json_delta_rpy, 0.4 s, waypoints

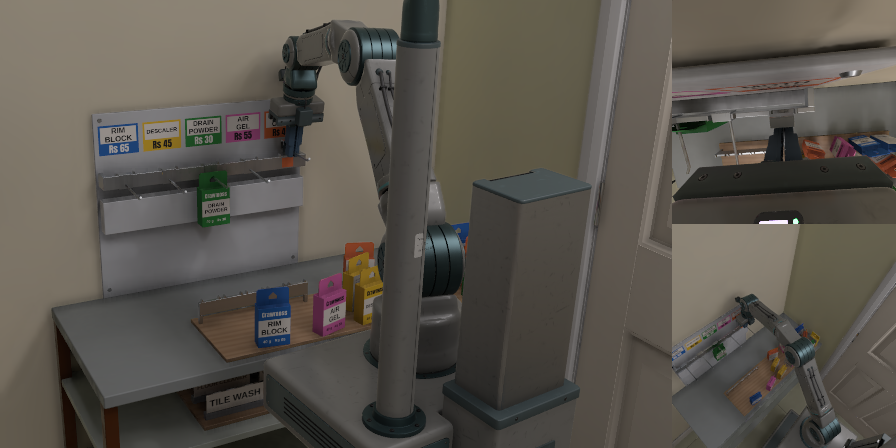R 699 -164 302, 18 -1 -98, -9 -100 0, 3. Base. Camera -882 835 818, 76 -54 -34, -57 -82 3

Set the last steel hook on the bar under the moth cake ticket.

{"arm": {"position": {"x": 4.4, "y": -0.5, "z": 0.0}, "rotation": {"roll": -0.1, "pitch": -0.3, "yaw": 0.0}, "grip": 0.00}, "base": {"forward": -0.1, "left": 0.0, "turn_left": 0.0}}
